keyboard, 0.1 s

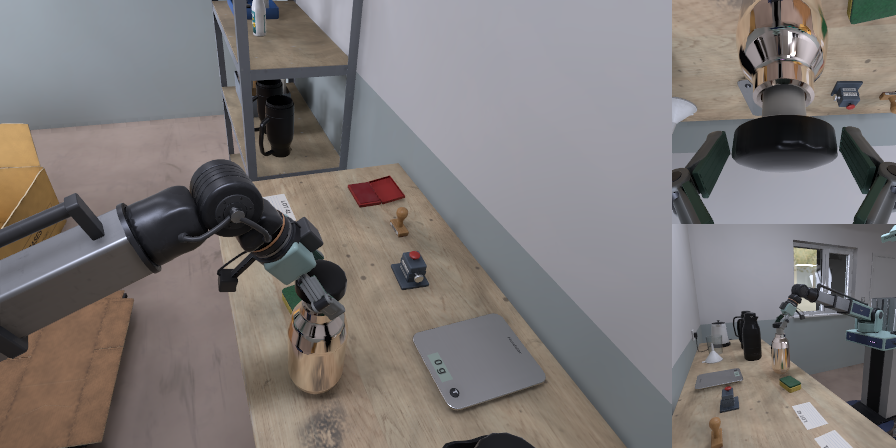R 19 479 422, 55 82 17, -30 0 95, 96. Base. Camera 739, 4 64 76, 100 -7 0

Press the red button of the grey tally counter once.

> a1 r12
